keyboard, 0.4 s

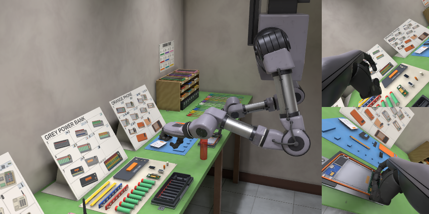R 291 739 1811, 0 100 0, -84 0 54, 3, tips 15 33 108, 22 57 110, 5 44 65, -12 42 57, -28 39 52. L 15 555 1285, -39 87 31, 68 50 -54, 10, tips 16 -29 108, 22 -64 110, 5 -43 74, -11 -40 66, -27 -37 59. Base. Camera 758, -1 30 96, 100 2 0

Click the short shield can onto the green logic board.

R> f4 w1 q1 x3
